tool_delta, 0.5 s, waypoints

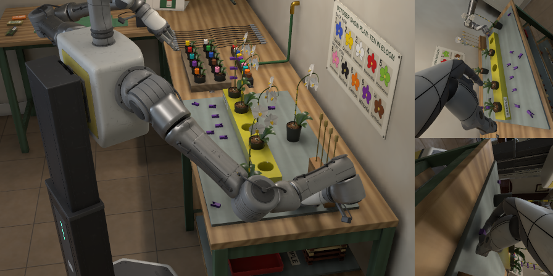R 300 1138 1353, 2 71 70, -100 0 3, 0, tips 19 43 121, 19 66 123, 7 47 76, -11 44 68. L -175 831 1981, 39 86 31, -62 0 79, 55, tips 11 -2 134, 16 -100 135, 7 -47 80, -11 -44 71. Base. Camera 1163, -1 54 84, 100 2 0

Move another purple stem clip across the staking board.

R489585459511491512500t503523489i504477488m500500495r500501494 L501500499500500500501t500499500m500500500r500500500 B500500500
